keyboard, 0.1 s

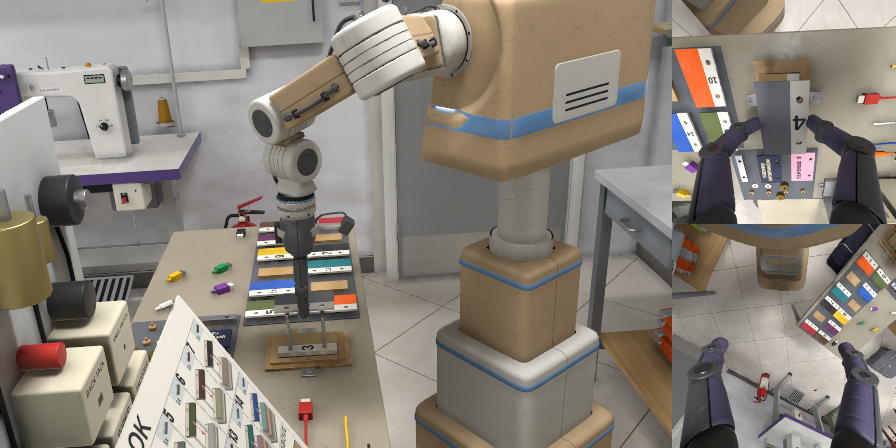R 154 96 1488, 0 100 0, -79 0 -61, 126, tips 0 -74 146, 0 74 147. L -81 521 969, 0 100 0, 4 0 -100, 50, tips 0 33 146, 0 -33 146. Base. Camera 623, -2 38 93, 100 6 0

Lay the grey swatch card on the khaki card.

L> f1 x15
